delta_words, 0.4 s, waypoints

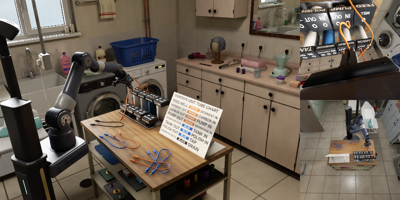R -188 691 1980, 35 82 45, -78 -1 63, 5. Base. Camera 935, -2 37 93, 100 6 0

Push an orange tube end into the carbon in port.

R right 11 away 61 ccw 2 close 5
